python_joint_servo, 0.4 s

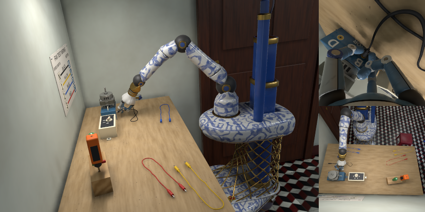R joints 21 37 8 96 -36 16 -78, 669 -191 27, 53 -24 -82, 0 96 -28, 18, tips 0 -29 141, -18 -10 95, 1 1 140. Torso joints 413. Base. Camera 600 1304 664, -11 -92 -39, -98 16 -10
arm.servo_j([0.365, 0.640, 0.132, 1.668, -0.632, 0.273, -1.370])
arm.gripper.move(0.018)
arm.move_thumb(0.000, -0.029, 0.141)
arm.move_index(-0.018, -0.010, 0.095)
arm.move_middle(0.001, 0.001, 0.140)
torso.move(0.413)
base.move(0.000, 0.000, 0.000)

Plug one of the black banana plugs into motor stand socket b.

arm.servo_j([0.370, 0.623, 0.120, 1.709, -0.642, 0.231, -1.367])
arm.move_index(-0.018, -0.010, 0.096)
arm.move_middle(0.001, 0.000, 0.140)
